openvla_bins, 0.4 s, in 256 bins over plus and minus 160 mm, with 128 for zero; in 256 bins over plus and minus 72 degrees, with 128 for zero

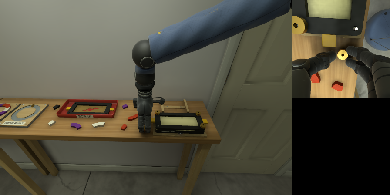R -6 134 684, 0 82 57, -4 57 -82, 21, tips 0 -23 176, 15 20 178, -15 21 178. Base. Head 2 35. Camera 1413, 0 -82 -58

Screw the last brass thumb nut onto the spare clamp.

128 130 130 128 128 128 0 128 131 128 128 124 128 128 124 128 128 128 128 128 128
